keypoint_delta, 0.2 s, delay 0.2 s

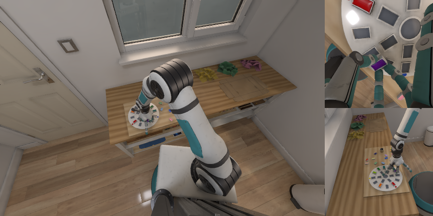R -116 825 411, 1 100 0, 94 -1 33, 20, tips 0 -17 147, 107 -35 134, 11 15 147, -11 15 147, -106 -34 135. Camera 886, 0 84 54, 100 0 0

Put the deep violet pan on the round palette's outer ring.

R490510487502499501494500496t500503499i502499498m500498499r500498499l501500500
